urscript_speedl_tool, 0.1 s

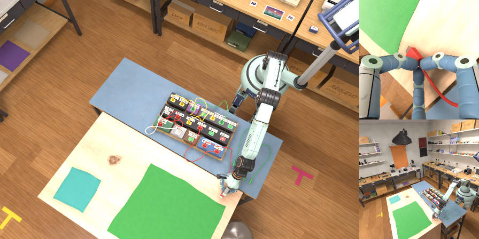R 285 1600 214, -32 83 -46, 46 56 69, 5, tips 0 -11 131, 9 5 131, -10 5 131. Base. Camera 1626, 2 92 38, 100 -2 0

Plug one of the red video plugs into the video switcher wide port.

speedl(in_tool([0.001, -0.024, -0.035, 0.00, 0.00, 0.00]), a=5)
rq_move(255)
set_thumb([0.000, 0.000, 0.000])
set_index([-0.011, -0.009, -0.003])
set_middle([0.011, -0.007, -0.004])
set_base([0.000, 0.000, 0.00])
